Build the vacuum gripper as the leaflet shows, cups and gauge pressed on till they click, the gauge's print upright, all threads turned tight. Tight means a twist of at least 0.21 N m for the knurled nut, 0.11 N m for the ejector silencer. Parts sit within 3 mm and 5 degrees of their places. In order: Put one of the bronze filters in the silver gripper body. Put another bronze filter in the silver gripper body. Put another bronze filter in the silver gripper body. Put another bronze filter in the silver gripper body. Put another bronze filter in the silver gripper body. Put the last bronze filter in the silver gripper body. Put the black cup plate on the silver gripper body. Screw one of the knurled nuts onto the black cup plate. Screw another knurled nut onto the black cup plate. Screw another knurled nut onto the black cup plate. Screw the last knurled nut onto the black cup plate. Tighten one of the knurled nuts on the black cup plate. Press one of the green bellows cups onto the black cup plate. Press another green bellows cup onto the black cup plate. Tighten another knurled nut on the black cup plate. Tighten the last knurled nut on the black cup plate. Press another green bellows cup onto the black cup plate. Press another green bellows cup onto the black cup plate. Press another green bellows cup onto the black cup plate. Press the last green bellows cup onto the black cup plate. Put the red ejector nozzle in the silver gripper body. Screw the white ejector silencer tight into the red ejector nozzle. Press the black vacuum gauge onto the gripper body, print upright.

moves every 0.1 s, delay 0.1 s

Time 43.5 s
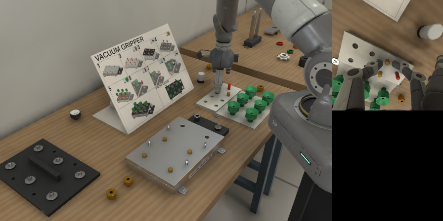C534 R553666543500600500523500597022t500476675i530625657m500521678r470625657e544528472

Rt500504500m500496500
Rt500504500m500496500
Rt500504500m500496500
Rt500504500m500496500
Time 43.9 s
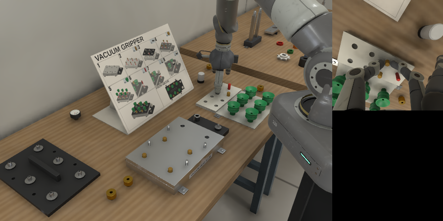C534 R553666543500600500522500597013t500480675i530625657m500517678r470625657e544529472

Rt500501500m500497499
Rt500506498i500495504m500490496r500495504
Rt500510496i500493506m500482492r500493506
Rt500512495i500493506m500481491r500493506
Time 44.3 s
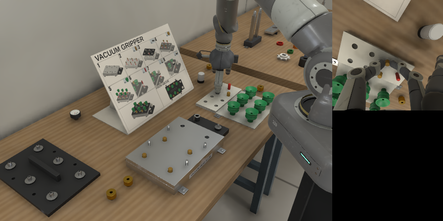C534 R553666543500600500522500597010t500481676i530624658m500515678r470624658e544528472

Rt500513495i500492506m500481492r500492506
Ri500492506r500492506
Ri500492506r500492506
R500498500i500492505r500492505
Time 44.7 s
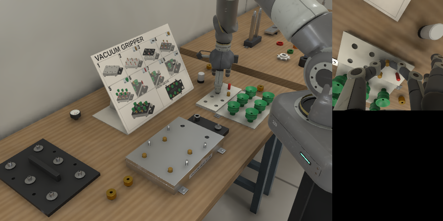C534 R553666543500600500522500597008t500483675i530614665m500514677r470614665e544528472

R500489499i500492505r500492505
R499479497i500492505r500492505
R494473489i500492505r500492505
R487474478
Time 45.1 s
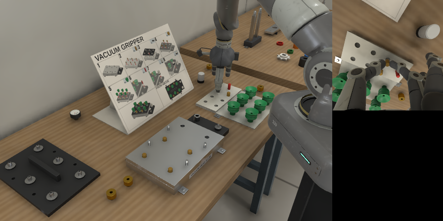C534 R553662542500600500523500597008t500483675i530605671m500514677r470605671e545525470

R480480466
R475487457
R472493452
R471497450
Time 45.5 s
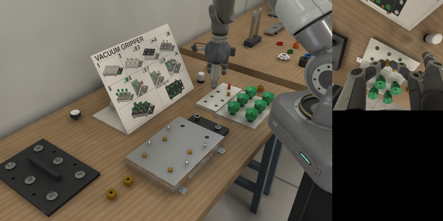C534 R545653528499600501523500597008t500483675i530599675m500514677r470599675e541514458

R472500450
R472500451
R472500451
R472500451
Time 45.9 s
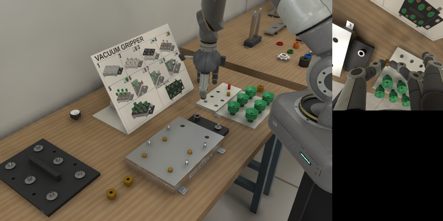C534 R532652506500600501523500597008t500483675i530599675m500514677r470599675e536506443

R472501451
R473501453
R477503459500499500500
R481505466
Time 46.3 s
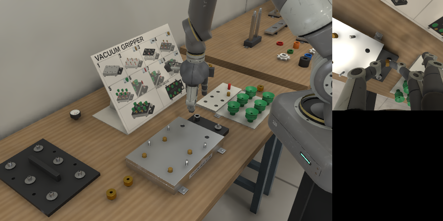C534 R520652484500600500523500597008t500483675i530599675m500514677r470599675e532502429

R485506474
R489506483499500500500
R495504491
hold
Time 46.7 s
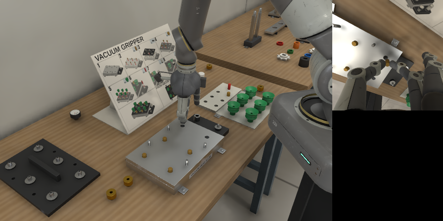C534 R513655473500600501522499598008t500483675i530599675m500514677r470599675e529502422

hold
hold
hold
R499502500502500499500
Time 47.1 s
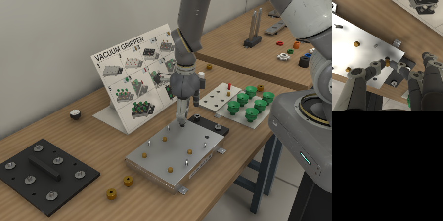C534 R512655472500600500522500598008t500483675i530599675m500514677r470599675e529502422

R498504500504500499500
R499505499504500499500
R500505499
R501505500
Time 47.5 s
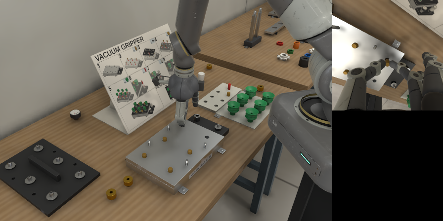C534 R512657472501600504522496597008t500483675i530599675m500514677r470599675e527503420

R500505500
R500505500
R500505500
hold
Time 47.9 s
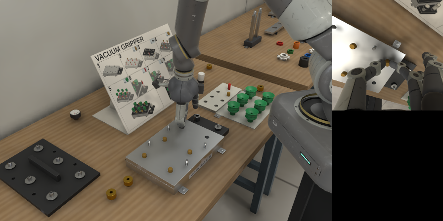C534 R512659472501600505522495597008t500483675i530599675m500514677r470599675e526505421

R500500500
hold
hold
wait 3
R500500500500499500500t500509497m500485494
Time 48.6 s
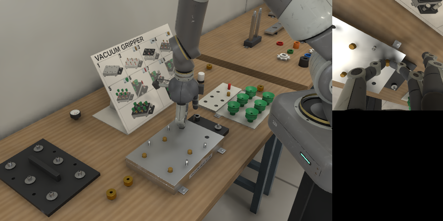C534 R512659472501600505522495597008t500483675i530599675m500514678r470599675e526505421

Rt500503499m500495498
Rt500499500m500501500
Rt500498500m500502500
Rt500496500m500503500
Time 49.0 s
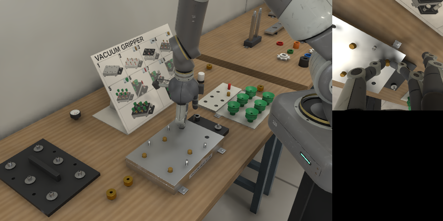C534 R512659472501600505521495598011t500482675i530599675m500516678r470599675e526505421

R500499501t500495500m500503500
R502491502t500488501i500512492m500511500r500512492
R505483506500501500500t500490500i500515491m500509500r500519488
R514485517499504500500t500493500i500515490m500507500r500519487
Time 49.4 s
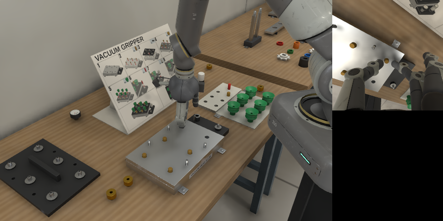C534 R512657473501600505521495598024t500475676i530604672m500523678r470604672e527504420

R523491529499507500500i500514490r500514490
R532496540499510500500i500506495
R537498546499511501500i500507494r500508493
R540500549499512501500i500506495r500505496
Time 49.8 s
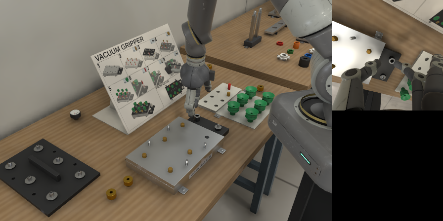C534 R524653487501600503533497594033t500470675i530618663m500527678r470620661e531502427

R540500550499512500500i500506495r500504496
R540500550499512500500
R540500549500512500500
R540501549500512500500
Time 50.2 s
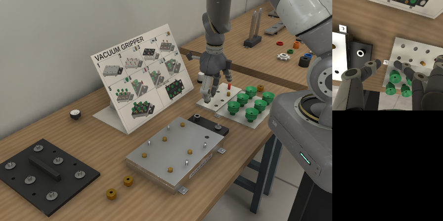C534 R542653509501600501550499587033t500470675i530624657m500527678r470624657e535507443

R539502548500512501500
R535504543500510501500
R529507536500509500500
R521510526500507500500
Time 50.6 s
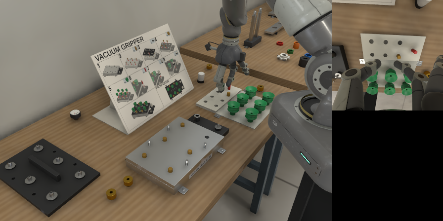C534 R558654529500600500564500577033t500470675i530624657m500527678r470625657e541515459

R514511517501504500500
R507506508
hold
hold
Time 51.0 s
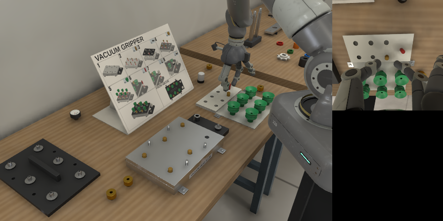C534 R564658535500600500568500574033t500470675i530624657m500527678r470625657e543521466

hold
R500507500t500503500m500496500
R499514500t500504500m500495500
R499516500m500495500
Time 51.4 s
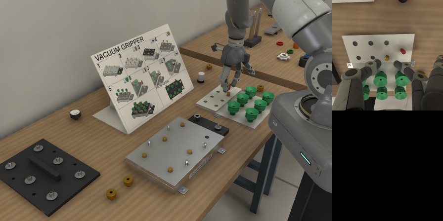C534 R563660535500600500568500574031t500471675i530624657m500526678r470625657e543522466

R500514500t500504500m500495500
R501511500t500504500m500495500
R500508500t500504500m500495500
R499505499500500501500t500504501m500495500
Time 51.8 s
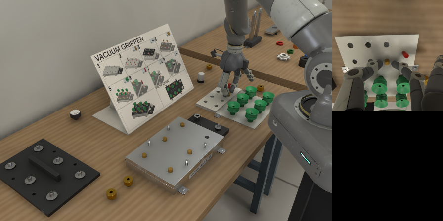C534 R563666535500600500568500574020t500476675i530624657m500520678r470625657e543525469

Rt500504501m500495500
Rt500504500m500495500
Rt500505500m500495500
Rt500506500m500499500
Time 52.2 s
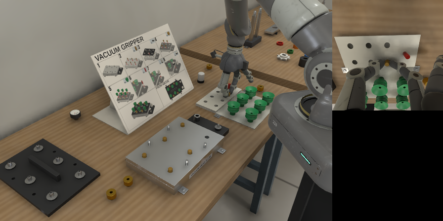C534 R563666535499600500568501574012t500479676i530624657m500515678r470625657e543526470

Rt500502499m500496498
R501499500t500507497i500497502m500488495r500495504
R501490500t500511495i500493506m500480491r500493506
R499479497t500513494i500492506m500479490r500492506
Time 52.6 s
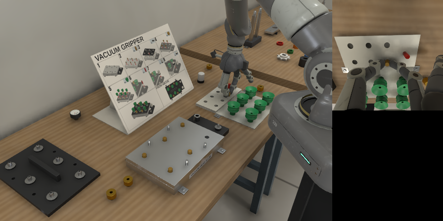C534 R563666535499600500568501574009t500481676i530622659m500514678r470622659e543526470

R494473486i500492506m500479491r500492506
R490473475t500512495i500492506r500492506
R485480462i500492505r500492505
R481487452i500492505m500479490r500492505
